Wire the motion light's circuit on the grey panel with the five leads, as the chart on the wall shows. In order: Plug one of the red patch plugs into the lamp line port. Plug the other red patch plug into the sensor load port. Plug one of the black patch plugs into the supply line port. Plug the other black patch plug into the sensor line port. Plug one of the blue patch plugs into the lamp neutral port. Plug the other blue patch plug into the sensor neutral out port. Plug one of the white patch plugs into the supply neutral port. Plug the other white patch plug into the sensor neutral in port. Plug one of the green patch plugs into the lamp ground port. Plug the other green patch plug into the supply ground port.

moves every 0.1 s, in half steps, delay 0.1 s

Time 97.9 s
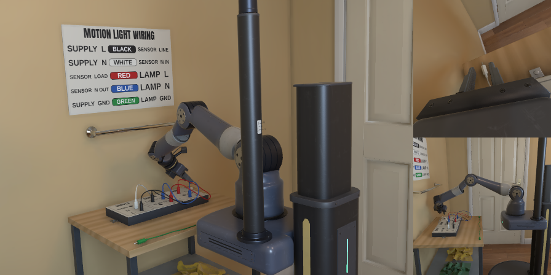C508 R477617715551570550562511422033e486534622

R504510509489488488500
R504510505495492494500
R502512503
R502508503500500500500
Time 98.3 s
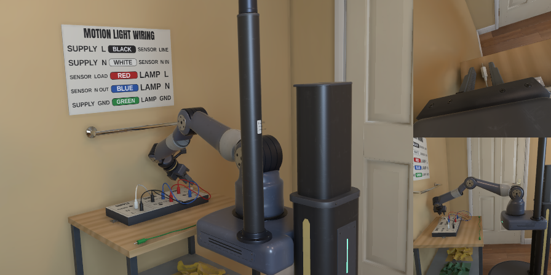C508 R478620717553570549568500426033e486540624

R501504502
hold
hold
hold
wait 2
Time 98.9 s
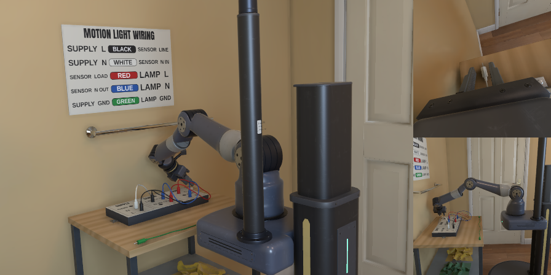C508 R478621717553570548567500426033e486541625

hold
R500498497
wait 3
R499508496
R496518495500500500489
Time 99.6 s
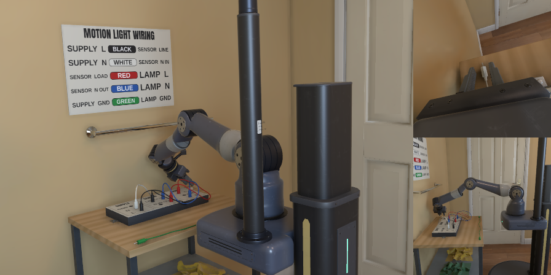C508 R477621717553570549567500426033e486541625

R496524495
R498522497
R500514497
R502510499
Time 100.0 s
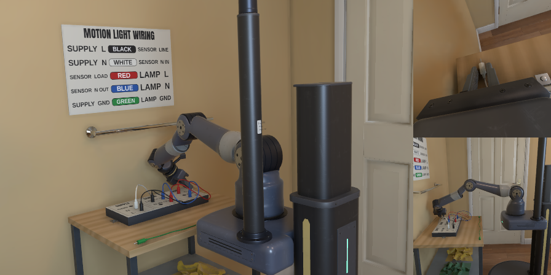C508 R477625716553570548567500426022e485545625

hold
R502500499500502500500
R502500499500502500479
hold
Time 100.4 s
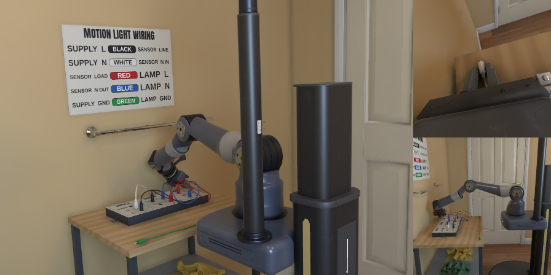C508 R477627716553569548567500426022e485546625

hold
hold
hold
hold
R502496499500500507500
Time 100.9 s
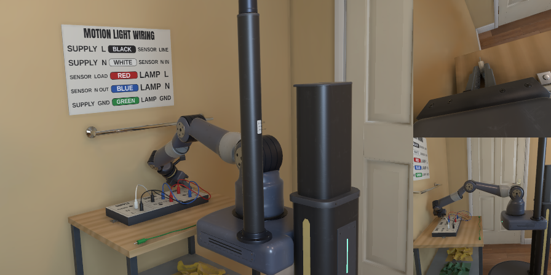C508 R476627716554569548567500426013e485546625

R502490499501502514500
R500482497501506522500
R501478494502506529500
R500474487501508534500
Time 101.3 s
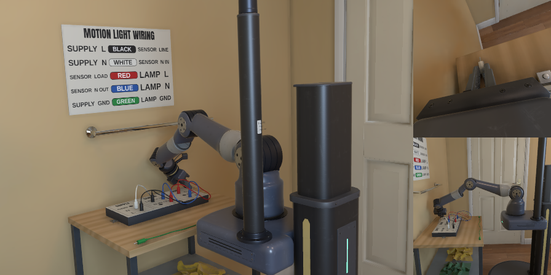C508 R476625716546575548564509424013e488537625

R498470481499508536500
R495466474499508536500
R495462466499510536500
R493458458498512537500
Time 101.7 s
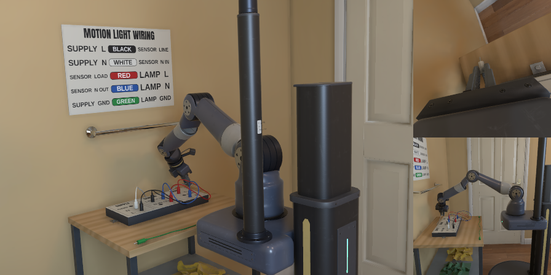C508 R476618711527585546555526421013e494520621

R491456449495510536500
R489454443494510535500
R487454437494512535500
R485456431493512533500
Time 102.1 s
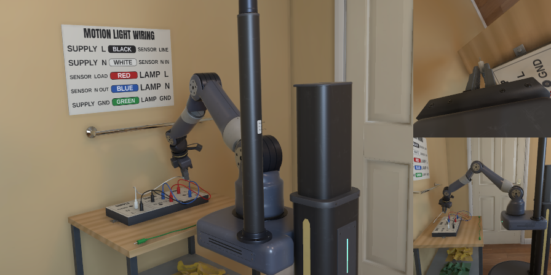C508 R473610702509590543542536416013e499507616

R481456426491512534500
R478456421491512534500
R477458417490512533500
R475460411487512533500
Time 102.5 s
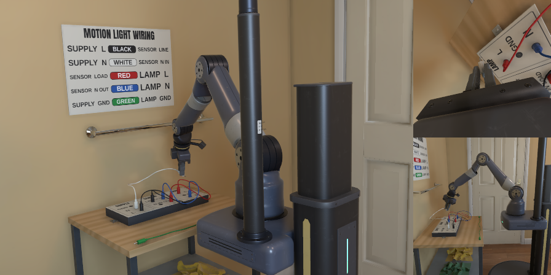C508 R469601686489592538523540411013e505493605

R475466414485512534500
R473470412485512534500
R472474413484512532500
R470478415483512531500
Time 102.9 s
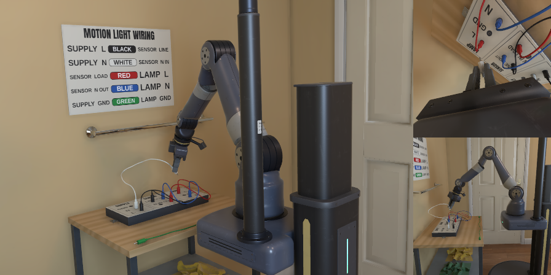C508 R463593667470590532505535406013e510483594

R471486422483510531500
R471496426481510532500
R473504432481512532500
R478516441480510530500
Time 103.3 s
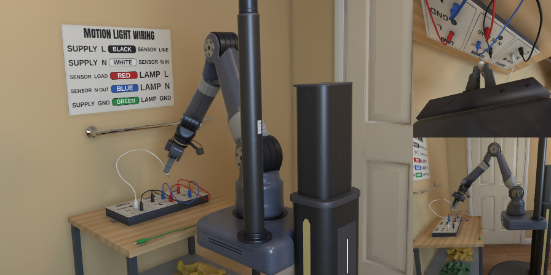C508 R457590649451584524489522403013e513478586

R480528447477510530500
R485542464482508526500
R491554474486508521500
R496558488491504512500
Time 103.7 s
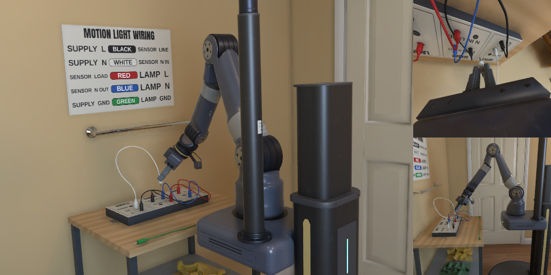C508 R452597638436575517479505402013e511481590

R499558496
R500544507
R502532516
R503516518
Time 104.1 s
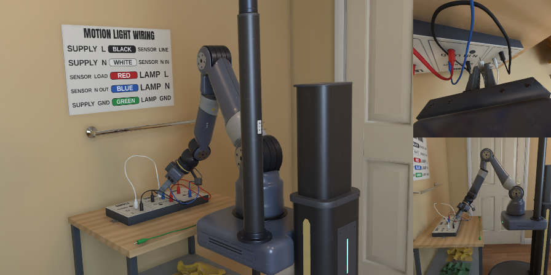C508 R451609637432572515478500403013e506488600

R504504515
hold
R501498502
hold
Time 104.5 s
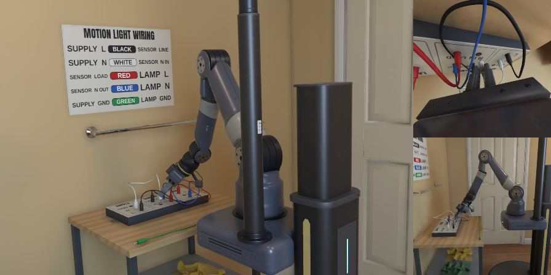C508 R452611640432572515478500403013e506491603

hold
hold
hold
hold
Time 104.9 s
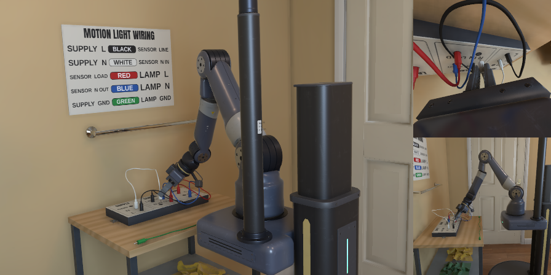C508 R452611640432572515478500403013e506491603

hold
R501506502
R500512503500502503500
R498514501
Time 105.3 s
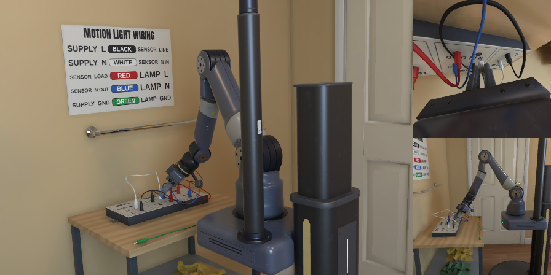C508 R452611640433572515478500403013e506491603

R500512500500500500500
R502516499
R502518499
R503522500
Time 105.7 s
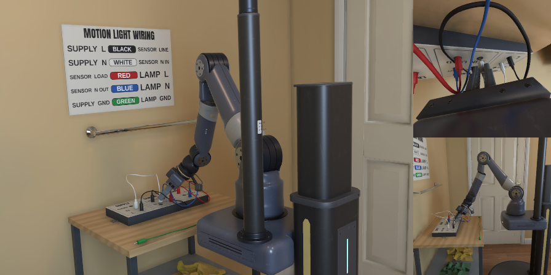C508 R451614641432571515477499403013e505494605

R503522500
R502524499
R502520499
R502520499
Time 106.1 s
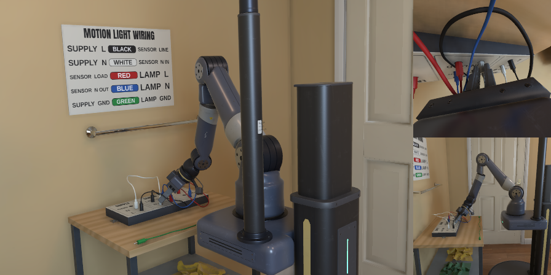C508 R451617641431570516477499403013e504496608

R502518499
R502510499
R502504499
R502500499
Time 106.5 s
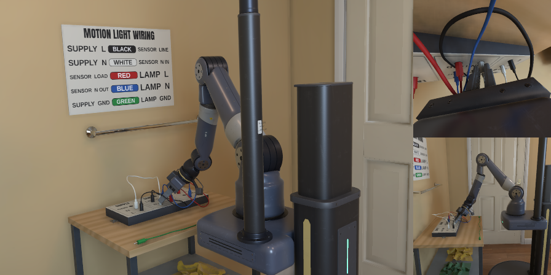C508 R451617641431570516477499403013e504496608

R502496499
hold
hold
R503496500500500500512
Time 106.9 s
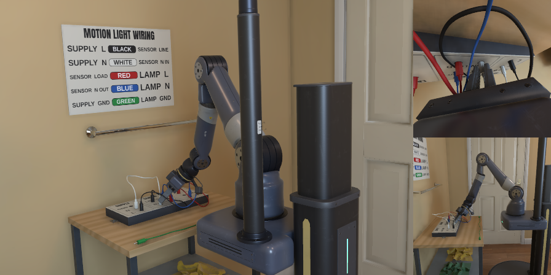C508 R451617641432572516477499403013e504495607

hold
hold
hold
R503498498
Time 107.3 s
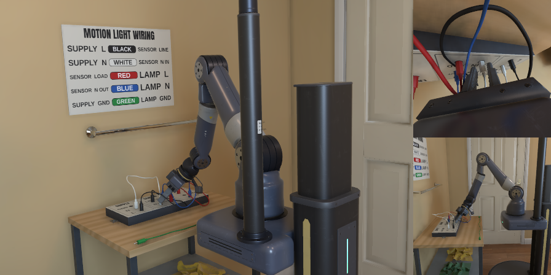C508 R451616641432572516477499403025e504495607

R514486495
R528470494
R546452490
R556440488
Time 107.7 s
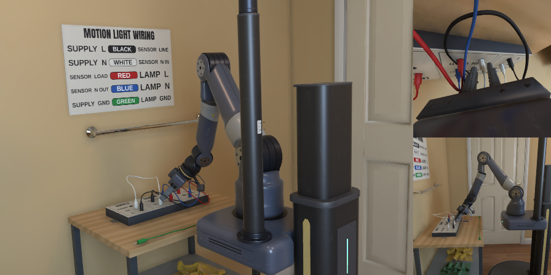C508 R454613640432572516477499403025e507492605

R566436487500498497500
R567440489501496492508
R562454493504492479500
R552472498505488471500
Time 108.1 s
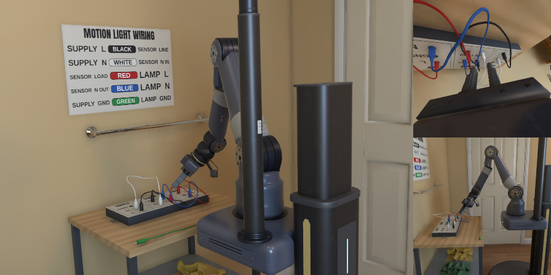C508 R468600637434574515478501402029e519481594

R548482504506488465500
R548490504505488464500
R549496505506486465500
R550500507506484465500
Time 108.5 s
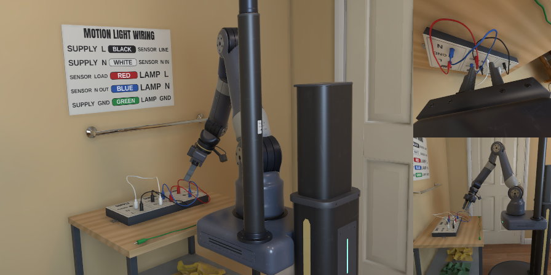C508 R479595638452587514488509401033e523475584

R550502507505484464500
R553506507503486465500
R556510508505484466500
R557512509505482466500
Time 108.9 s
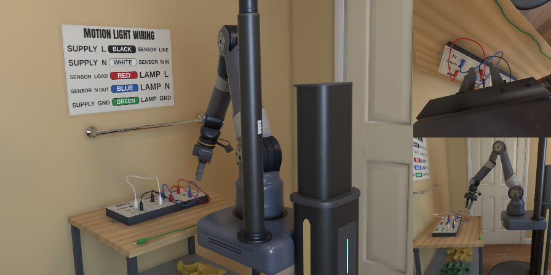C508 R492596639478597513504514401033e523474582

R559512508506484465500
R560514507507484467500
R560518507506482468500
R562520508505482466500
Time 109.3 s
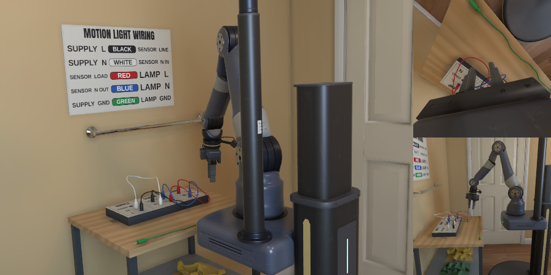C508 R503599641498599515518515403033e522475583

R562520508507482467500
R560520510509480468500
R559522508509480468500
R557524509509480468500
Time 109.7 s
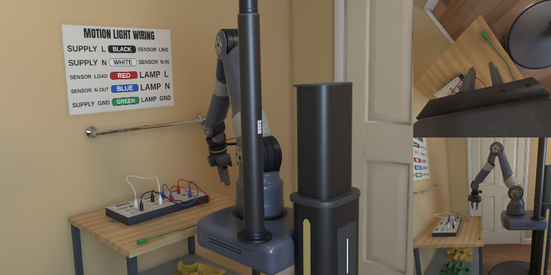C508 R516603643519596521535513407033e521477587

R553526507510480467500
R548526506511480469500
R542526506510480470500
R538526506510482470500
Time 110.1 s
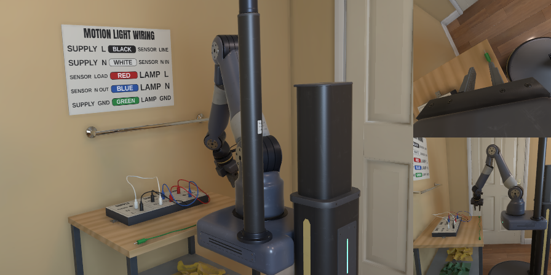C508 R528609644537587531552509415033e518481594

R529528505509484473500
R520526503509484476500
R511526502507490482500
R508526501503494490500
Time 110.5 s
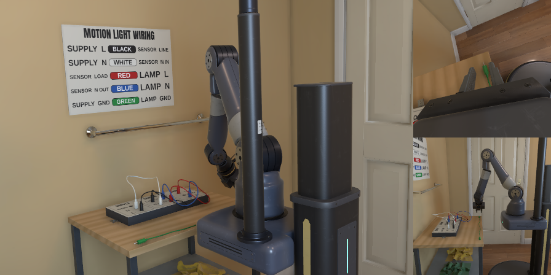C508 R534615645549576542563502422033e512489603

R506522501
R502516499
R500508500
hold
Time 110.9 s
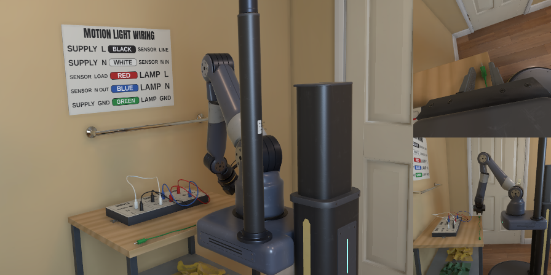C508 R535620646552573544565500424033e509494608

R502500499
hold
hold
R499510498502500499500
R497522500502500499489
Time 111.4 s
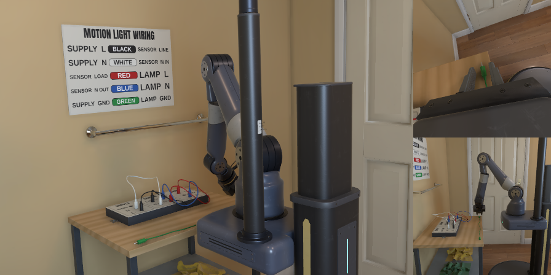C508 R535621646552573544565500424033e509494608

R496526501
R497524500
R500518500
R500512500
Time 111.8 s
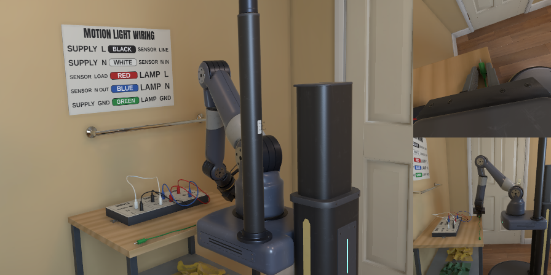C508 R534626646552573545565500424022e506499612

hold
R502502499
R502502499500500500478
hold
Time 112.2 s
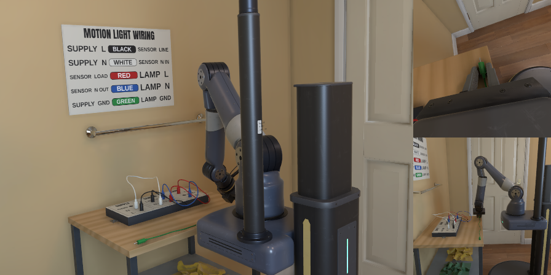C508 R534627646552573545565500424022e506501613

hold
hold
hold
hold
R500484500497500502500
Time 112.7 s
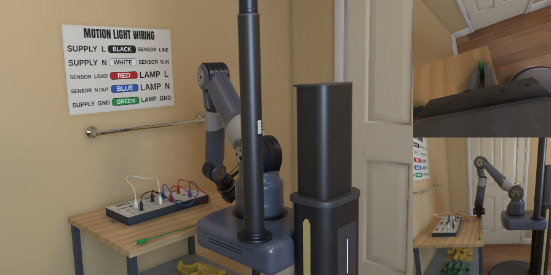C508 R534627646552572545565500424013e505501613

R498466501493500508500
R496454501489502516500
R488450501484502522500
R476450505479502526500
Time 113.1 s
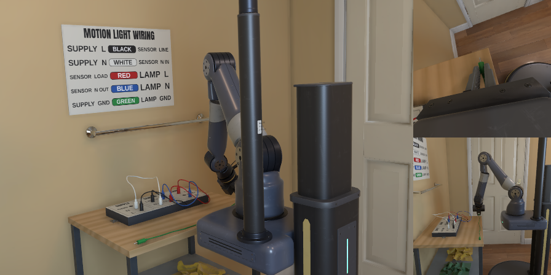C508 R533620646546579540565501424013e511493608

R464450509479502529500
R453454511477500530500
R444460512476500531500
R437466516476502531500
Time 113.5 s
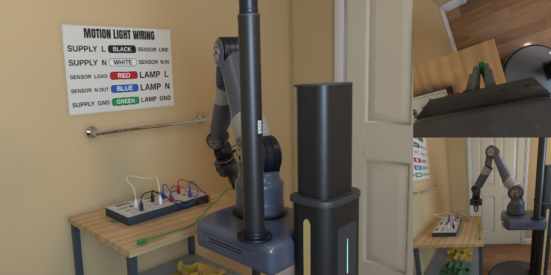C508 R525609648528592526563502423013e519482596

R432468517476502531500
R427470516476500531500
R424472515477500533500
R422476517476502531500
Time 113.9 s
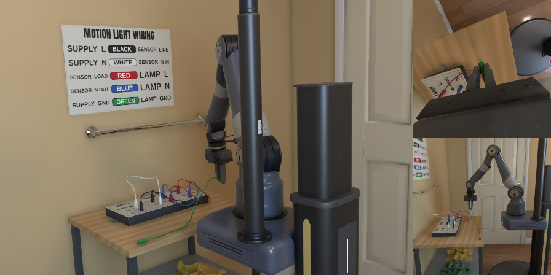C508 R509602652506599509562503422013e521480594

R419476519476502531500
R422480519477502530500
R425484517477502530500
R429490516476502531500
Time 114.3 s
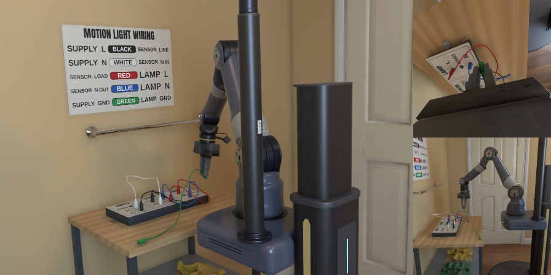C508 R492597657483598491560503420013e520484599

R434494515476502531500
R439498516475502529500
R445504514475502529500
R454512512477502530500
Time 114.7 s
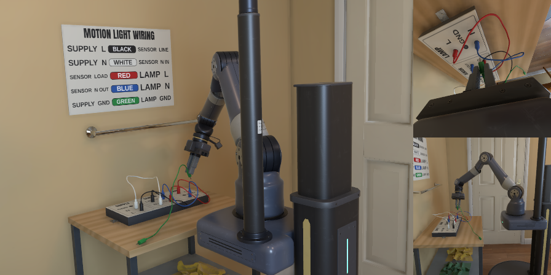C508 R478596661462589474559502419013e518492609

R461520512477502530500
R474530509478502527500
R483540508481502525500
R492550506488502517500
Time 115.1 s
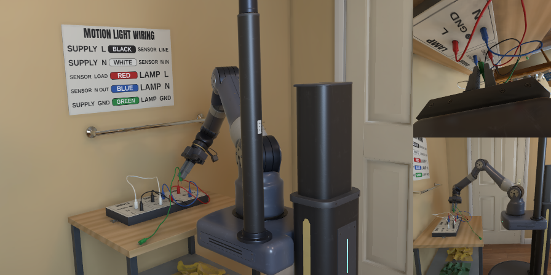C508 R470602664444573461557500418013e517505621

R499552506
R510536513
R519518521
R519506521
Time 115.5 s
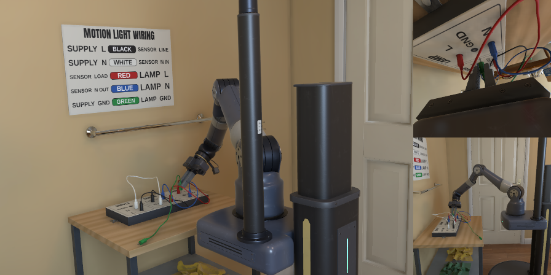C508 R471611667440569459557500418013e518515628

R514500515
hold
R503498500
hold
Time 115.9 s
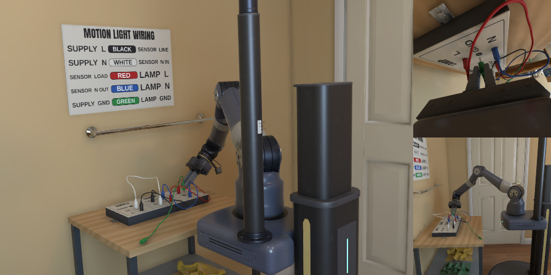C508 R473611669440569459557500418013e519518629

hold
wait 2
R502504499499500498500
R500510500
R499512498
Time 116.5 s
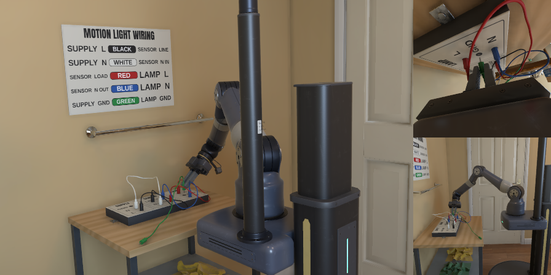C508 R473612670441569459557500418013e519518629

R500512497
R500516497
R502520499
R502522499
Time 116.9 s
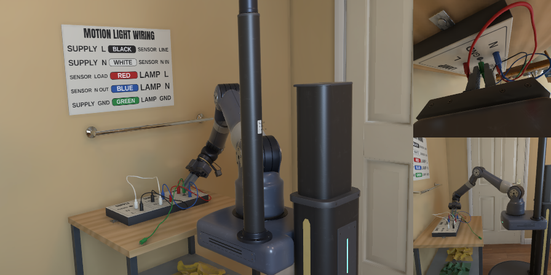C508 R473615669441569458557499418013e519520630

R502520499
R502524499
R502524499
R502518499
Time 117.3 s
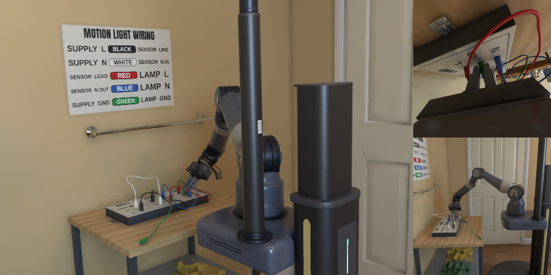C508 R473617669440568458557500418013e519522632

hold
R500512500
R500506500
R500502500
R502498499
